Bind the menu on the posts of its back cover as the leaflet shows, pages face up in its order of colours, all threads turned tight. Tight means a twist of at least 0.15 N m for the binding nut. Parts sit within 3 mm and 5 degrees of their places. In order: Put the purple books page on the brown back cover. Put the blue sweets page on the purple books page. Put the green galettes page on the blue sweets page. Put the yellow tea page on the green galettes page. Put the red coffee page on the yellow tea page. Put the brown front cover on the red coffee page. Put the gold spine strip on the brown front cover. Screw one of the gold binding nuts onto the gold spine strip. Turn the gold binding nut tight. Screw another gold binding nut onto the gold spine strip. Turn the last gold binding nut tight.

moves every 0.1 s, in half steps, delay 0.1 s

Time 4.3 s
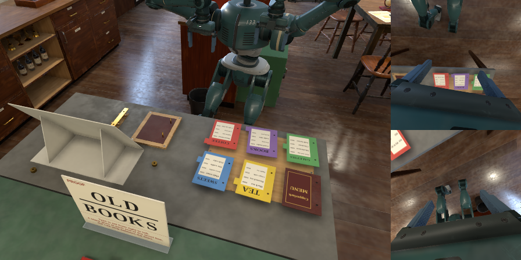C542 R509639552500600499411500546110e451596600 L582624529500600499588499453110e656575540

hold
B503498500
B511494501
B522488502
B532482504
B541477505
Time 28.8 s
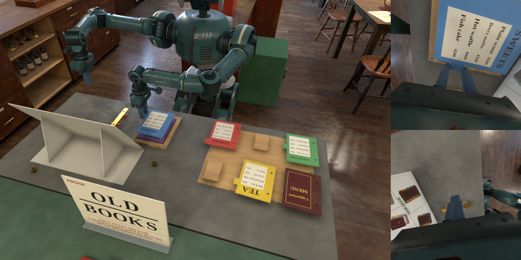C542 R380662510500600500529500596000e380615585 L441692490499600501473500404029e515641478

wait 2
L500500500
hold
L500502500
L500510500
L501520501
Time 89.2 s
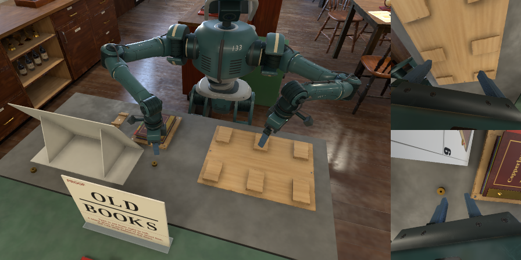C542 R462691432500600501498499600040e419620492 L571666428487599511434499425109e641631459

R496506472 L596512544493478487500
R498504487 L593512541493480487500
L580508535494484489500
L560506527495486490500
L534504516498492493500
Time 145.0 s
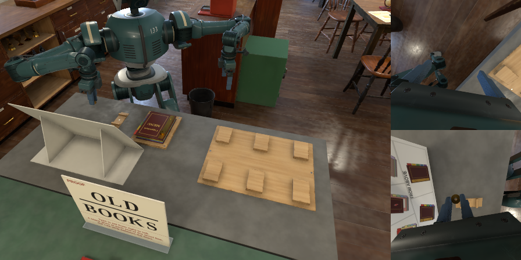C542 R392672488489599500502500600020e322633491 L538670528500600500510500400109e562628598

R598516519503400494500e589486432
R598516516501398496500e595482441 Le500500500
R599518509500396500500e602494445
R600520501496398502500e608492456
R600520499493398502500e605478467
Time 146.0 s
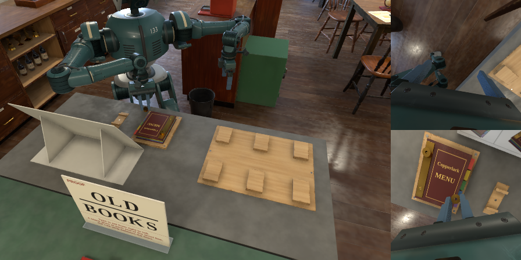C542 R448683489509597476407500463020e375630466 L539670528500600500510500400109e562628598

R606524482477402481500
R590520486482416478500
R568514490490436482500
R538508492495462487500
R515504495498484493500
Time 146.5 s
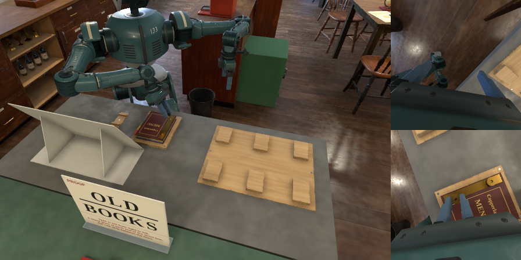C542 R471688486542589480459499409020e380634466 L539670528500600500510500400109e562628598

R504502496
hold
hold
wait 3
R499504504
R499508507
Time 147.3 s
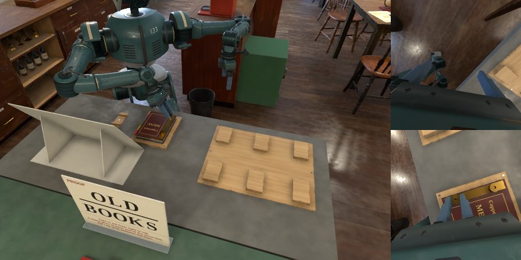C542 R473688485544588482463499407020e379635466 L539670528500600500510500400109e562628598

R500510506
R501510501
R501508499
R503506497
R501506499
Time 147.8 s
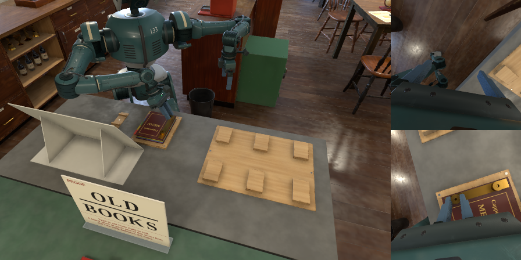C542 R473691486544588482463499407020e379636466 L539670528500600500510500400109e562628598

R499508501
hold
hold
R499502501500500500510
R499502501500500500509
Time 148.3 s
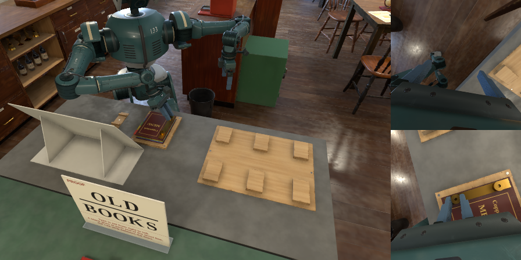C542 R473692486545588482463500407020e379637466 L539670528500600500510500400109e562628598

hold
hold
R501502499503500508500
R501504499508500521500
R500502500511500527500
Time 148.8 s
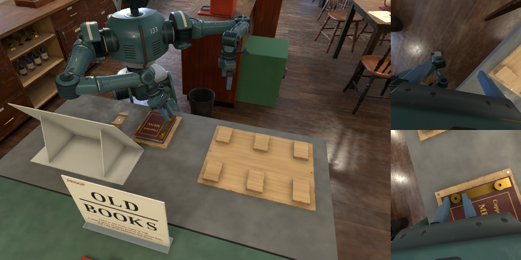C542 R473692486542589483463500407029e380636466 L538670528500600500510500400109e562628598

R499502501512500528500
R500502500512498531500
R500502500512498531500
R499502501512500531500
R499500501512500531500
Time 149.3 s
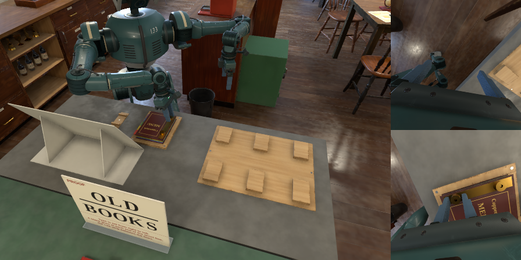C542 R473693486516598493464500407029e392632467 L539670528500600500510500400109e562628598

R500500500509500522500
R500500500505500510500
hold
hold
hold
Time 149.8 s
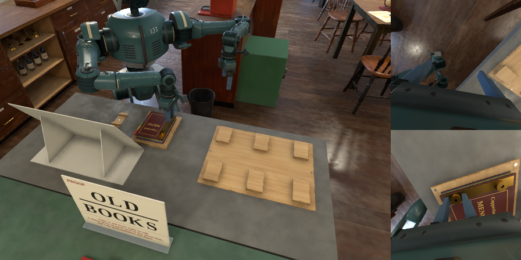C542 R472693486500600500464500407029e399631469 L538670528500600500510500400109e562628598

R500500500500546500486
R500500500499592501500
R500500500499608501500
R500500500499610499500
R500500500499608499500e496496499
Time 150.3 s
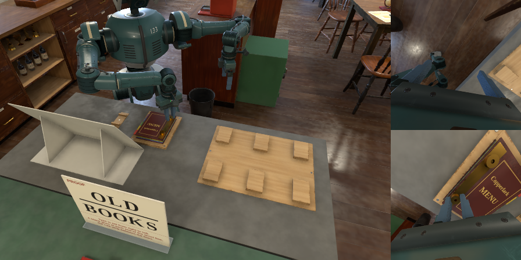C542 R472693486500600500414500448021e400632469 L539670528500600500510500400109e562628598

R499500499500608500493
R499500499500610500504
R499500499499610501500
R499500499499608501500
R499500499499608501500
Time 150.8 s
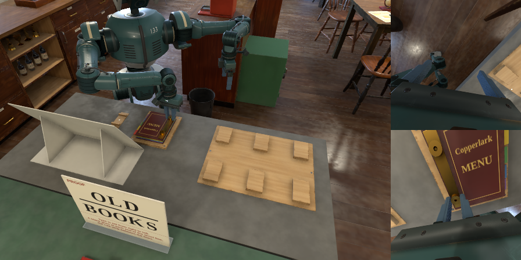C542 R473693487500600500412500547021e399632469 L539670528500600500510500400109e562628598

R496500499500608500500
R496500499500610500500
R496502499499610501500
R496502502500608503500
R496500502500608503500
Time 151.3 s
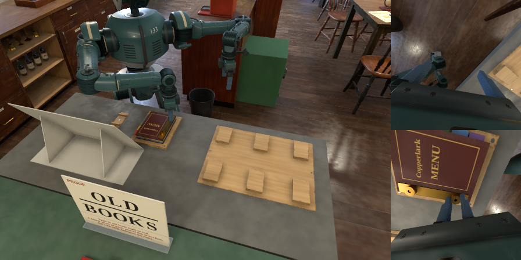C542 R473693486501600499496501600021e399633469 L539670528500600500510500400109e562628598

R496500502500610503500
R494500503500608503500
R494500503500608500500
R496500504500610500500
R496502504501610501500
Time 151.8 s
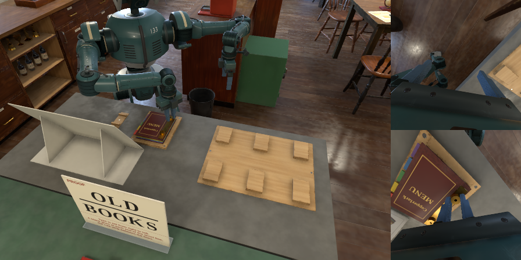C542 R473693486501600499584500555021e399635469 L539670528500600500510500400109e562628598

R497502506501608501500
R497500506501608501500e500500500
R497500506501610501500
R499502504501608501500
R499502504501608501500
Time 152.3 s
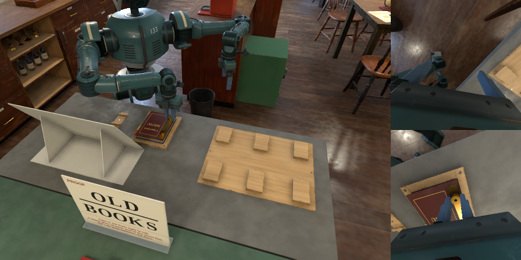C542 R472693486500600499590499456021e399636469 L539670528500600500510500400109e562628598

R499502504500602500500
R500500503500562500500
R500500503501520501500
hold
R500500503501500499500
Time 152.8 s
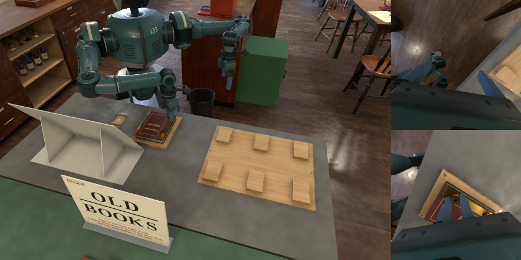C542 R472693486500600499550499413021e399637469 L539670528500600500510500400109e562628598

hold
hold
R500500503501454501510
R500500503501408501508
R500500503500390500500
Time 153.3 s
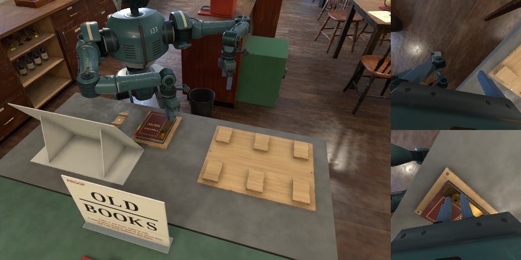C542 R472693486500600499568500427021e399637469 L539670528500600500510500400109e562628598

R500500503501388499500
R499500504503388500500
R500500500501390501500
R500500500500392500500
R500500500500390500500
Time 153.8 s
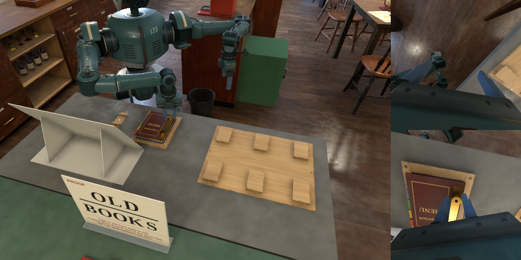C542 R472693486500600500598500522029e399635469 L539670528500600500510500400109e562628598

R500500500500390500500
R500500500500392500500
R500500500500392500500
R501500499501390499500
R501500499501392499500
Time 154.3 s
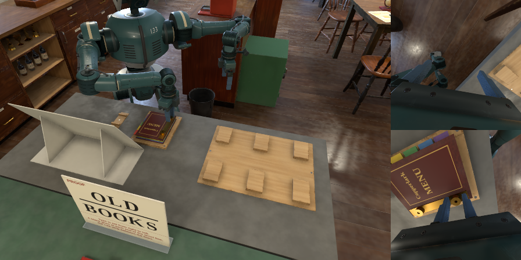C542 R472693486500600499530501595029e399634469 L539670528500600500510500400109e562628598

R500500500500392500500
R499500501500392500500
R499500501501390501500
R500500500501390501500
R500500500500390500500
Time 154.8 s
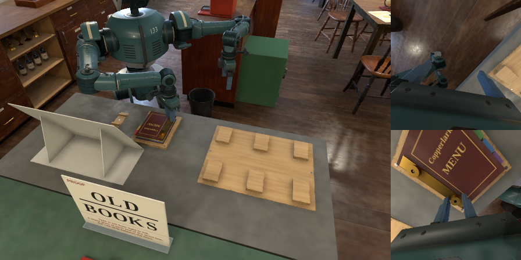C542 R472693486500600500433500575029e399633469 L539670528500600500510500400109e562628598

R500498500500392500500
R501498499500392500500
R501500499501390499500
R500500500501390499500
R500500500500392500500
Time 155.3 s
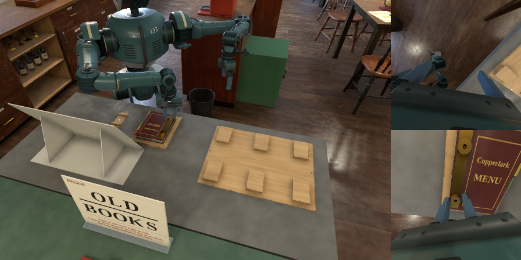C542 R472693486500600500402500480029e399632469 L539670528500600500510500400109e562628598

R500500500500392500500
R500500500500390500500
R500500500500390500500
R500500500500392500500
R500500500500400500500
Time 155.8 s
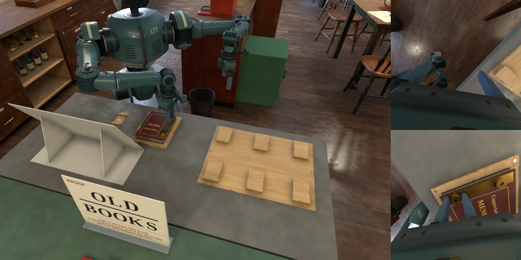C542 R473693486500600500467500406029e399631469 L539670528500600500510500400109e562628598

R500500500500436500500
hold
hold
hold
R500500500500546500486
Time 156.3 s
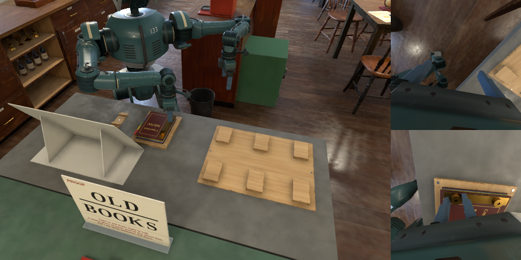C542 R473693486501600500505500400029e399631469 L539670528500600500510500400109e562628598

R500500500499592501500
R499500501499608501500
R499500501500610500500
R500500500500608500500e500498500
R500500500500608500493
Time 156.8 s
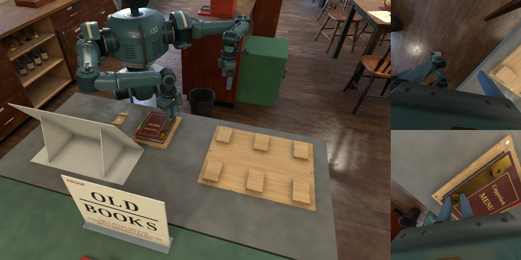C542 R473693486500600499427500431021e399632469 L539670528500600500510500400109e562628598

R500500500500610500504
R499500499500608500500
R497500500500608500500
R497500500499610501500
R497500500499608501500
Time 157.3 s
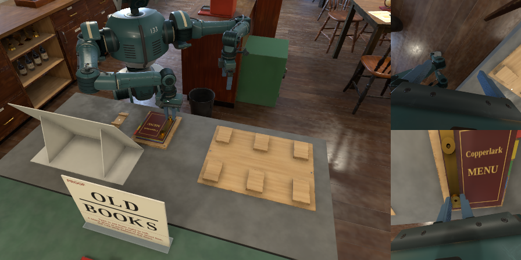C542 R473693486500600500404500527021e399632469 L539670528500600500510500400109e562628598

R497500500500608500500
R497500500500610500500
R497500500499610501500
R497500500499608501500
R497500500499610501500
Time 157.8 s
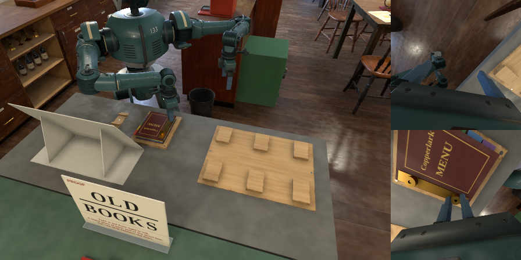C542 R473693486500600500474500597021e399633469 L539670528500600500510500400109e562628598

R499500501499610501500
R497500503499608501500e500500500
R497500503500608500500
R497500503500610500500
R497500503501608501500
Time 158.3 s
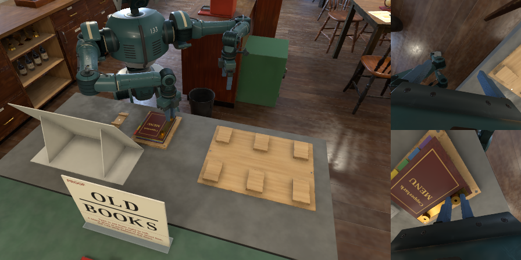C542 R473693486501600499570500571021e399634469 L539670528500600500510500400109e562628598

R497500503501608501500
R497500503500608500500
R497500503500608500500
R497500503501608501500
R499500501501610501500e500500500
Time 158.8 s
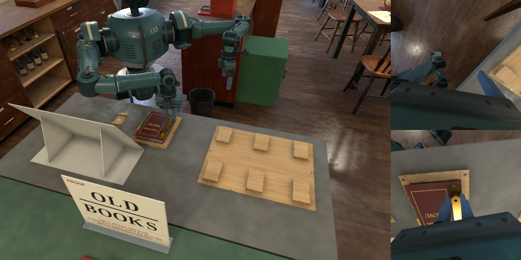C542 R473693486501600499597499476021e399636469 L539670528500600500510500400109e562628598

R499500501500610500500
R499500501500600500500
R499500501501562501500
hold
R499500501500504500500
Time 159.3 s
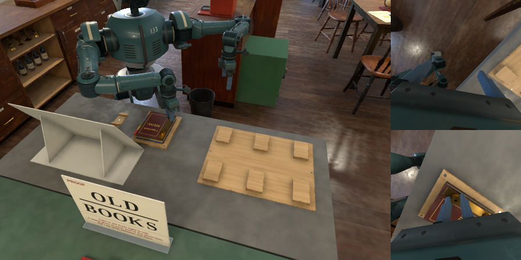C542 R473693486500600499551499414021e399637469 L539670528500600500510500400109e562628598

hold
hold
R499500501500452500510
R499500501501406501508
R499500501500390500500
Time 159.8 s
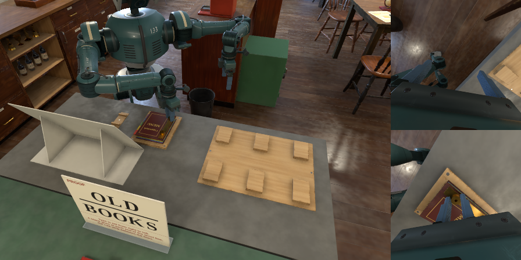C542 R472693486500600500569500428027e399637469 L539670528500600500510500400109e562628598

R501500501500392500500
R500500500500390500500
R500500500500392500500
R500500500500392500500
R500500500500390500500
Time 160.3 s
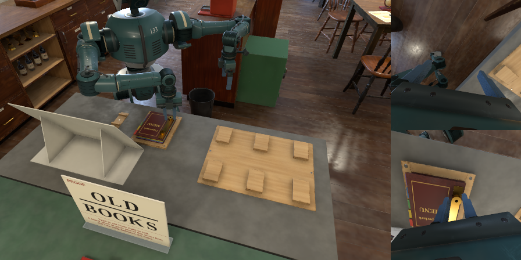C542 R472693486500600499597500523029e399635469 L539670528500600500510500400109e562628598

R501500499500390500500
R501500499501392499500
R500500500503392500500
R500500500500390500500
R500500500500390500500
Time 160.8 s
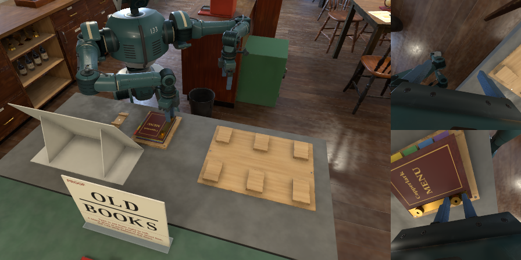C542 R472693486500600500530500595029e399634469 L539670528500600500510500400109e562628598

R500500500500392500500
R500500500500392500500
R499500501500390500500
R500500500500390500500
R500500500501392501500
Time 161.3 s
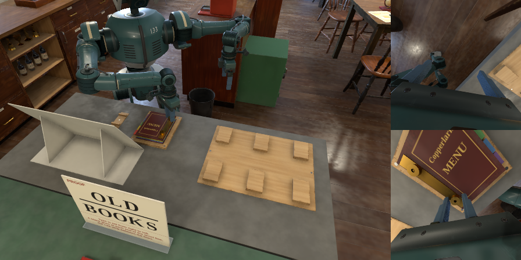C542 R472694486500600499433501574029e399633469 L539670528500600500510500400109e562628598

R500500500501392501500
R500500500501392499500
R500500500501392499500
R500500500500390500500
R501500499500390500500
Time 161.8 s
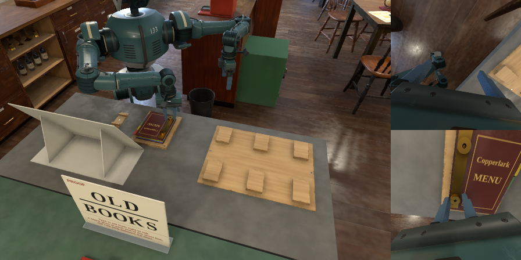C542 R472694486500600500402500480029e399632469 L539670528500600500510500400109e562628598

R500500500500390500500
R500500500500390500500
R500500500500392500500
R500500500500392500500
R500500500500398500500
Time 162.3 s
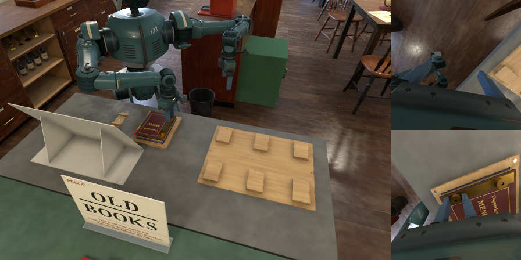C542 R472694486500600499467500406029e399631469 L539670528500600500510500400109e562628598

R500500500500436500500
hold
hold
hold
R500500500500546500486
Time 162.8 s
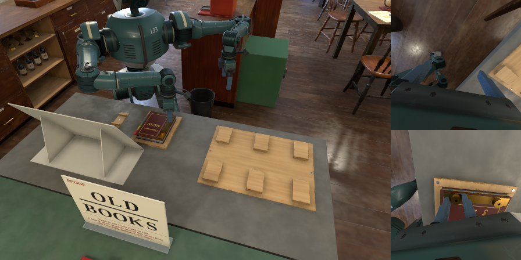C542 R472694486500600499505499400029e399631469 L539670528500600500510500400109e562628598

R500500500500592500500
R500500500500608500500
R499500501500608500500
R499500501500608500500
R499500501500610500493
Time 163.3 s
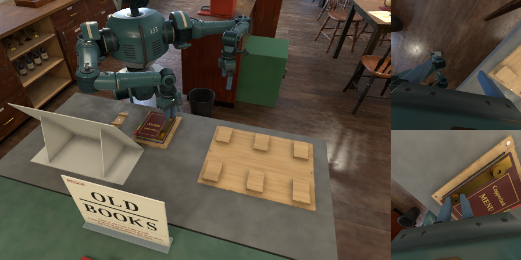C542 R473693486500600499428500431021e399632469 L539670528500600500510500400109e562628598

R499500501500610500504e500498500
R499500501500610500500
R499500501500608500500
R499500501500608500500
R497500500500610500500
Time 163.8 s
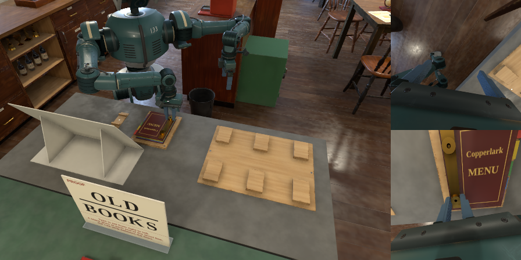C542 R473694486500600499404501527021e399632469 L539670528500600500510500400109e562628598

R497500500500608500500
R497500500500608500500
R499500501500610500500
R499500501500610500500e500500500
R497500500500608500500
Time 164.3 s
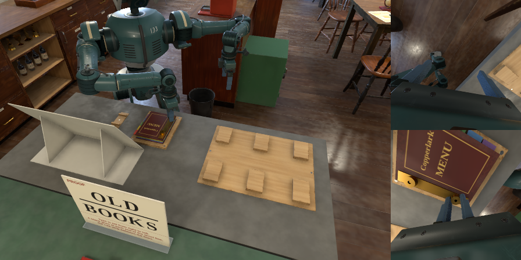C542 R473694486500600499474501597021e399633469 L539670528500600500510500400109e562628598

R497500500500608500500
R499500501499610501500
R497500503500608503500
R497500503500608500500
R497500503500608500500
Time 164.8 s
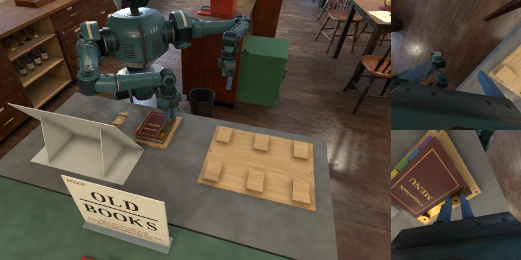C542 R473694486500600499570500571021e399634469 L539670528500600500510500400109e562628598

R497500503501608501500
R497500503501608501500e500502500
R499500501500610500500
R499500501500610500500
R499500501500610500500
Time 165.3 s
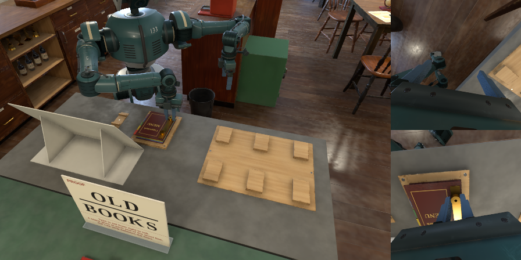C542 R473694486500600499597499476021e399635469 L539670528500600500510500400109e562628598

R499500501500608500500
R499500501500600500500
R499500501500562500500
R499500501500522500500
hold
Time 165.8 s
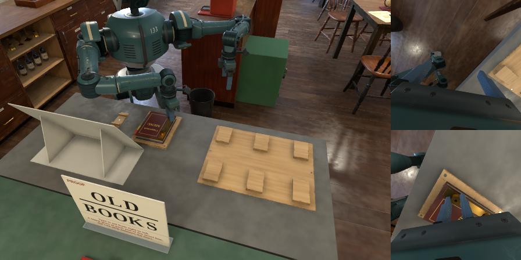C542 R473694486500600499551499414021e399637469 L539670528500600500510500400109e562628598

hold
R499500501500454500510
R499500501500408500508
R499500501500390500500
R500500500500390500500
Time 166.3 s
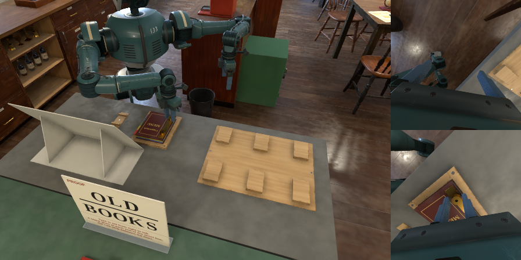C542 R472694486500600499583500444029e399637469 L539670528500600500510500400109e562628598

R501500499500392500500
R501500499500390500500
R500500500501392501500
R500500500501392501500
R500500500501390499500
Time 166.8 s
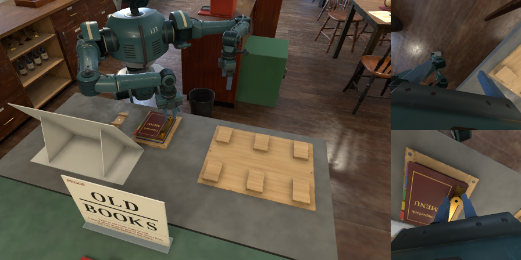C542 R472694486500600499591501542029e399635469 L539670528500600500510500400109e562628598

R500500500501390499500
R500498500500392500500
R501498501500392500500
R500500500500390500500
R500500500500392500500
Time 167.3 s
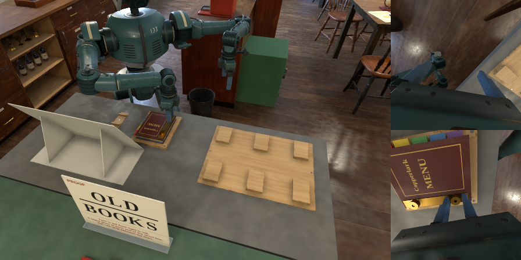C542 R473694486500600499509501600029e399634469 L539670528500600500510500400109e562628598

R500500500500392500500
R500500500501392501500
R500500500501390501500
R500500500501392499500
R500500500501392499500
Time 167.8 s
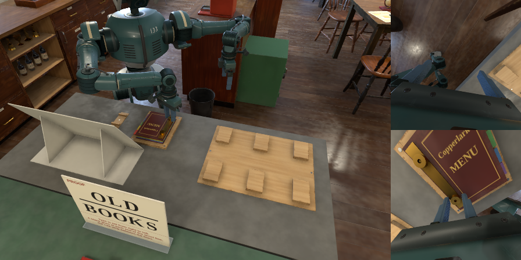C542 R473694486500600499419500559029e400632469 L539670528500600500510500400109e562628598

R500500500500390500500
R500500500500392500500
R500500500500390500500
R500500500500390500500
R500500500501392501500
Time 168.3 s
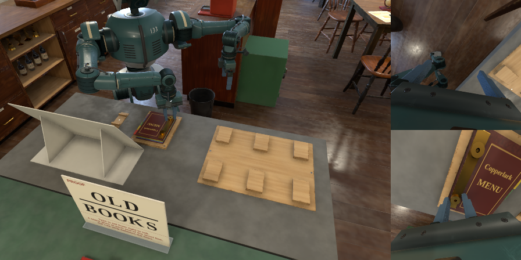C542 R472694486500600499408500460029e399632469 L539670528500600500510500400109e562628598

R500500500501392501500
R500500500500392500500
R500500500500392500500
R500500500500398500500
R500500500500436500500
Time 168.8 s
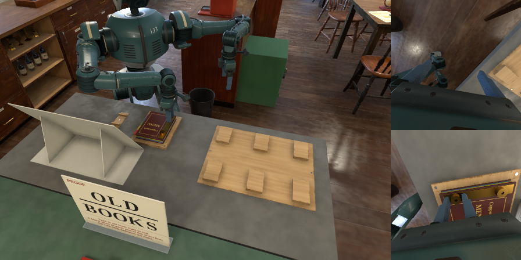C542 R472694486500600499487499401029e400631469 L539670528500600500510500400109e562628598

hold
hold
R500500500500500500500
hold
R500500500500508500486
R500500500500546500500
